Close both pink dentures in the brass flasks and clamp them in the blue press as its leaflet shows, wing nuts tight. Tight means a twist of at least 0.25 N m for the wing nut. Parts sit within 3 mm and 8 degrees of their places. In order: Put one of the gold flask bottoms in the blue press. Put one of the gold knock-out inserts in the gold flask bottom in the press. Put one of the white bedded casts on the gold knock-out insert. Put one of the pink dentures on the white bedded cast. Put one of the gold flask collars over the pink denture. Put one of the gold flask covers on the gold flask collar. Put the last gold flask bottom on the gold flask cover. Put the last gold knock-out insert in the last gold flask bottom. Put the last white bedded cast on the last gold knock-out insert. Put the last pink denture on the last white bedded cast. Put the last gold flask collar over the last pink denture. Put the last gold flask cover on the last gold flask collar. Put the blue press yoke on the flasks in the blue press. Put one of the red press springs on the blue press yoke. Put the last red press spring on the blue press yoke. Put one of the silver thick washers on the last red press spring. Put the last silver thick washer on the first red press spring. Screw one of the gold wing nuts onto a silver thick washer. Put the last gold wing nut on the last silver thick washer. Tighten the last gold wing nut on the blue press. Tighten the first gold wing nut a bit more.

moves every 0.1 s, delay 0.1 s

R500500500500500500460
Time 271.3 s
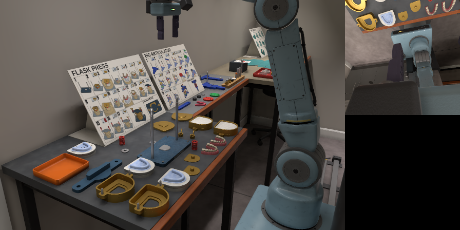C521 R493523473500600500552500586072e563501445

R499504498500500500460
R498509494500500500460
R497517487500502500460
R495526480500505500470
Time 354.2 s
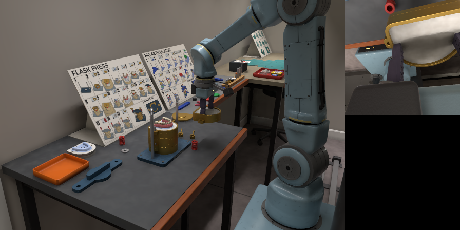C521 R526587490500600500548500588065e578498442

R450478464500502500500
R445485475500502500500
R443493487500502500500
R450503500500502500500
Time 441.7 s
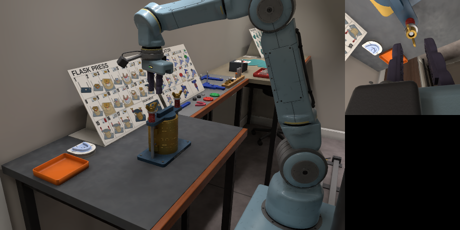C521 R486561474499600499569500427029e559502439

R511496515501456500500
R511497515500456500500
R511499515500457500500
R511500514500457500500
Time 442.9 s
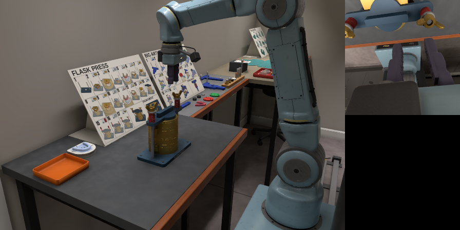C521 R501561493499600499537501593029e566501445

R512512516501459500500
R511515514500467500500
R507517509500481500500
R503513503500493500500
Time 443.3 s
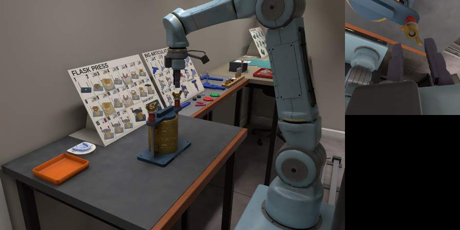C521 R506566499500600499483501599029e566501448

R501507501500498500500
hold
hold
hold
R499507500501503500500
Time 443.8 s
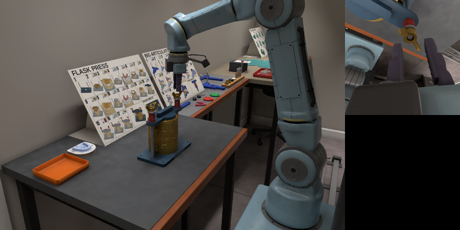C521 R506569500500600499480501598029e566501448

R499514500501504500500
R499515500500503500500
R499512502500501500471
R500507501
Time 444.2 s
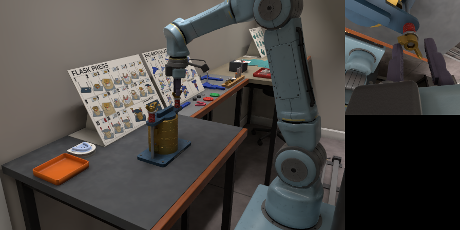C521 R506574500500600500484500599029e565501449

hold
hold
hold
hold
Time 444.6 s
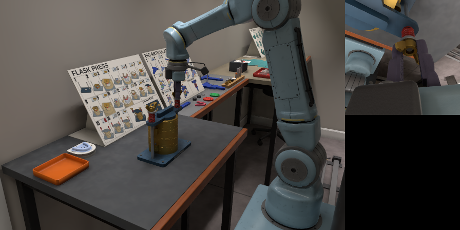C521 R506576500500600500483500599019e565502449

R500500499500503500500
R499500499500518500500
R497500499500535500500
R497500500500542500500
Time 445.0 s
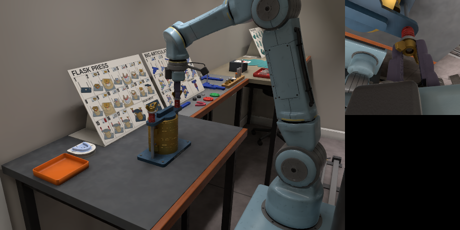C521 R506576500500600500494500600018e564502449

R497500500500543500500
R497500501500543500500
R497500501500542500500
R498500501500532500500
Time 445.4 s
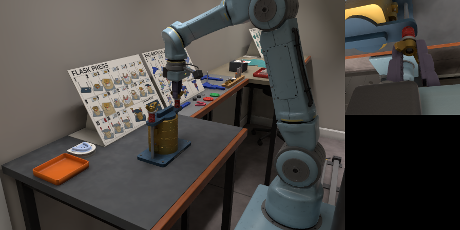C521 R504576501500600500554500584019e562502449

R499500501500521500500
R499500500500516500500
R499500501500515500500
R499500501500515500500
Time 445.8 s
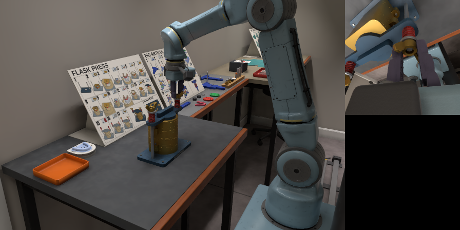C521 R504576501500600500580500560019e561502449

R499500501500515500500
R499500500500513500500
R500500500500511500500
R500500500500510500500
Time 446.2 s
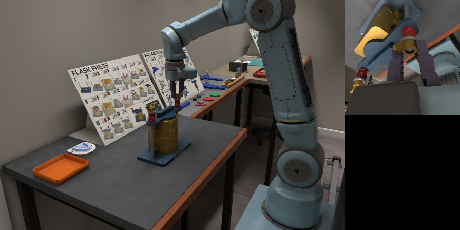C521 R503576502500600500590500543019e561502449

R500500500500510500500
R500500500500510500500
R500500500500509500500
R500500500500506500500
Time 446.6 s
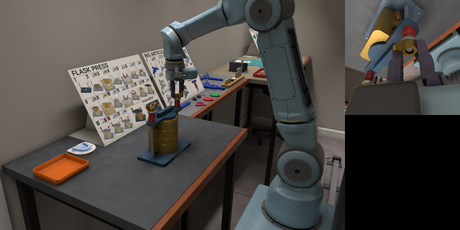C521 R503576502500600500595500531019e560503449

R500500500500498500500
hold
hold
hold
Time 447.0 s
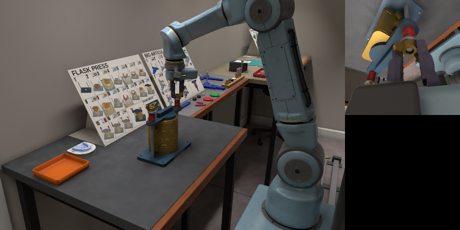C521 R503576502500600500596500530019e560503449

hold
R500500500500499500510
hold
hold
hold
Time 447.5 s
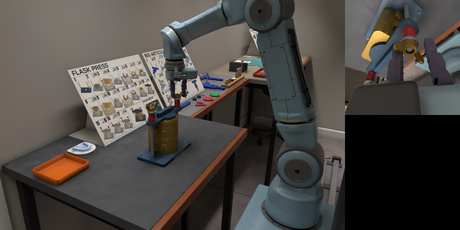C521 R503576502500600500595500530029e560503449

R500500499500498500500
R499499499500493500500
R499496499500490500500
R499490499
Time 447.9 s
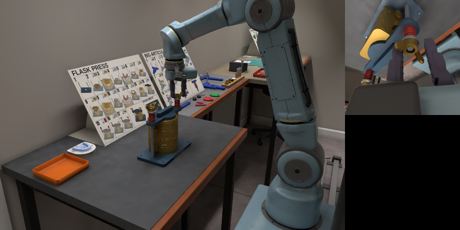C521 R503575502500600500593500537029e560503449

R501483498500498500540
R504475496500500500540
R511471491500500500540
R522470482500500500534
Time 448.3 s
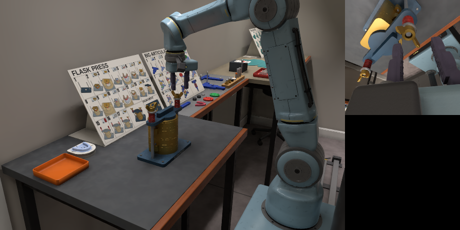C521 R504567500500600500592500540044e563502447

R530471476
R531474476
R526479479
R518486485
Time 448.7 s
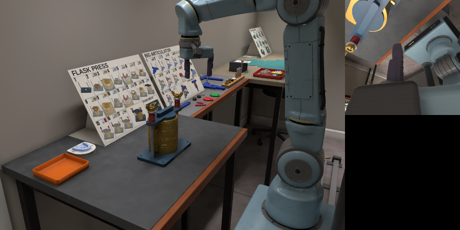C521 R516555491499600500592501540072e577498440

R511492490
R504497496
R501499499
hold
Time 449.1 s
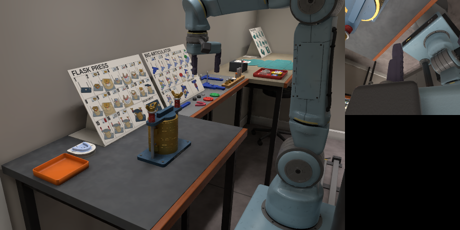C521 R520552487500600500592500540072e583497436

hold
hold
hold
hold
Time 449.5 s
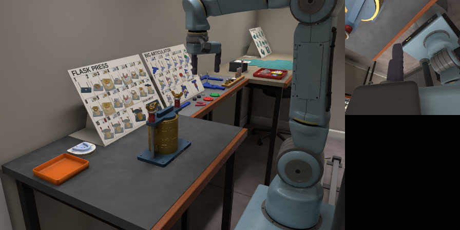C521 R520552487500600500592500540072e583497436

hold
hold
hold
hold
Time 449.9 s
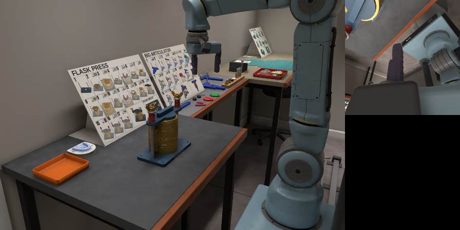C521 R520552487500600500592500540072e583497436

done
